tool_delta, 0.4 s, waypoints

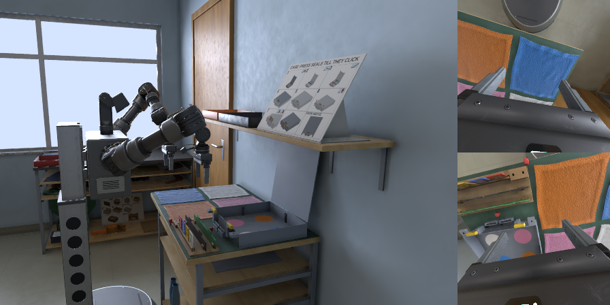R -122 385 1506, 0 100 0, -40 0 92, 110. L -335 396 1821, 0 100 0, -40 0 91, 110. Base. Camera 1381, 0 17 99, 100 -1 0

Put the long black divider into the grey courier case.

R504497502499498496460 L502500499500500500500 B500500500
